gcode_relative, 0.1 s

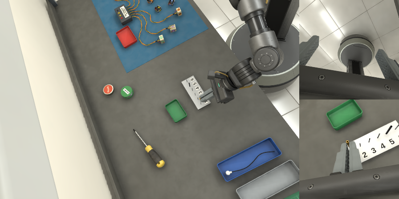R 725 -204 69, 35 -62 -70, -87 -50 1, 3. L 584 245 224, 0 0 -100, 0 -100 0, 110. Camera 1055 -70 984, -26 -34 -90, -34 91 -24

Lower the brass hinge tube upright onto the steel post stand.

T1 G91 G1 X0.4 Y-0.1 Z-0.1 A-2.0 B-1.5 C0.0 S0.0
